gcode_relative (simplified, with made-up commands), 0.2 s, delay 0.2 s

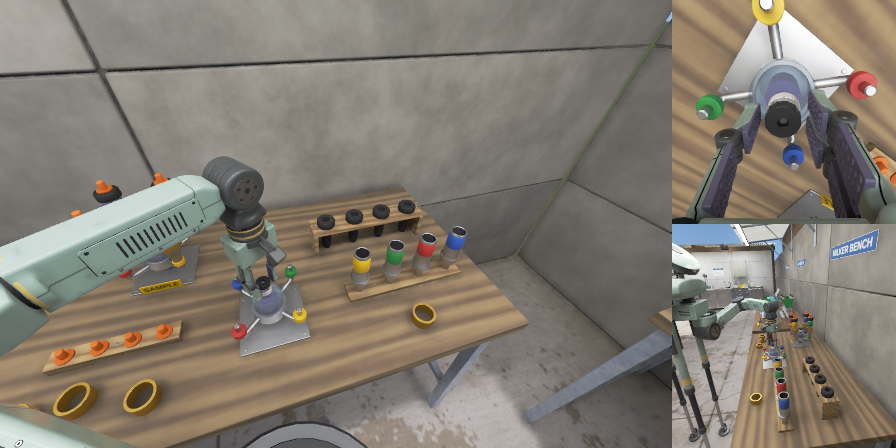R 614 28 144, 0 0 -100, -59 81 0, 42. Base. Head -17 40. Camera 237 -24 597, 73 -22 -64, -29 -96 0

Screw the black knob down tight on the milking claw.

G91 G1 X0.0 Y0.0 Z0.0 A-0.1 B-0.4 C22.8 S41.9
